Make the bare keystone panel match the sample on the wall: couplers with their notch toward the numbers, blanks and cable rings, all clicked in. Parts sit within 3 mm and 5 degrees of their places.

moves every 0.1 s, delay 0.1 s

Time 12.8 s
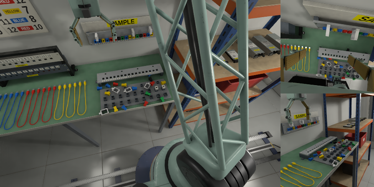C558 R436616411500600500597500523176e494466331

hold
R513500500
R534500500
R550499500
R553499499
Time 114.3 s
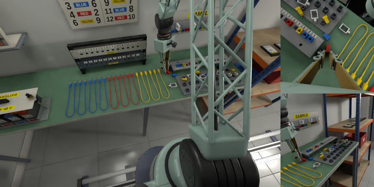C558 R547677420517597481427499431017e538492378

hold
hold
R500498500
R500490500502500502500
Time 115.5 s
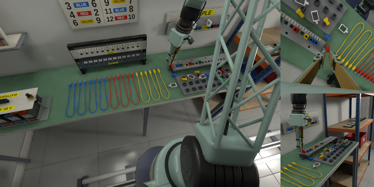C558 R553658421487599503423492436016e557473359

R518491502509505511500
R518493502509505510500
R518494502509504508500
R517495502510504507500
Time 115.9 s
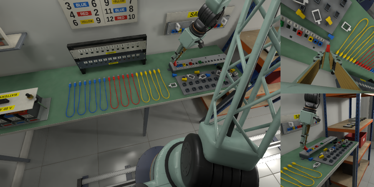C558 R560654422473595518420488441016e569470353

R517495503510505506500
R517495502511505505500
R517495502511505504500
R518494502512505504500
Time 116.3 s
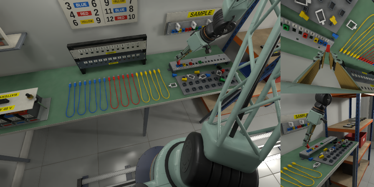C558 R568652422467588533417490444016e579469349

R520494502513506505500
R523494503514507505500
R526493504516508505500
R527492504517508505500
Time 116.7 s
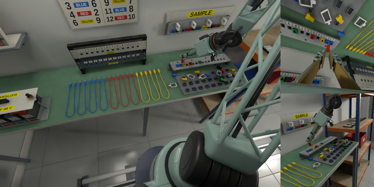C558 R577649424465578553413494451016e590470347

R528492504517508504500
R529493504516509504500
R530495504516509504500
R532500504517509503500
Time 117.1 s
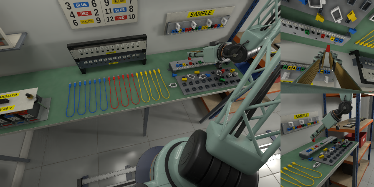C558 R589646425469561573408499462016e604476347

R531508504516509503500
R524519503514509504500
R516528502511507504500
R507529501508505503500
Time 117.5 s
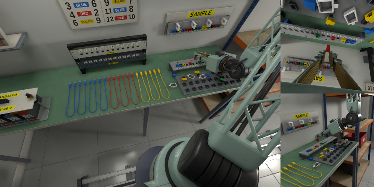C558 R602651427477544587404501474016e621492355

R501524501504503503500
R498514501
R499505500500500500500
hold
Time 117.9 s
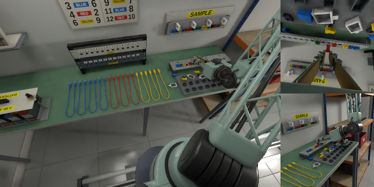C558 R603659427479538590403500478016e630510364

hold
hold
hold
R499503500
R499506500
